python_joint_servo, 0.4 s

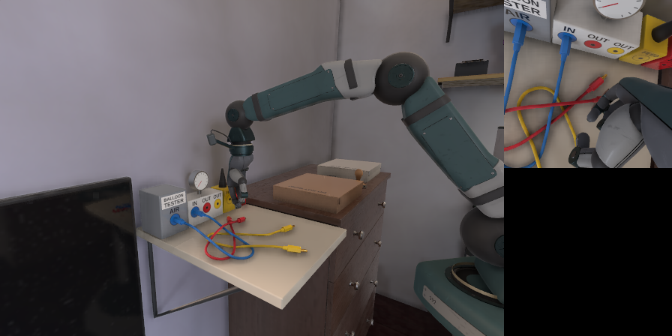R joints 36 28 79 75 45, 501 -273 74, -13 61 -78, 12 -77 -62, 11, tips 18 29 106, 18 65 108, 7 44 74. Torso joints 539. Base. Camera 586 353 298, -17 -97 -19, -98 17 0
arm.servo_j([0.621, 0.481, 1.384, 1.316, 0.777])
arm.gripper.move(0.011)
arm.move_thumb(0.018, 0.029, 0.106)
arm.move_index(0.018, 0.065, 0.108)
arm.move_middle(0.007, 0.044, 0.074)
torso.move(0.539)
base.move(0.000, 0.000, 0.000)

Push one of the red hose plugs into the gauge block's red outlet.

arm.servo_j([0.644, 0.512, 1.374, 1.418, 1.554])
arm.move_thumb(0.018, 0.029, 0.107)
arm.move_index(0.018, 0.065, 0.107)
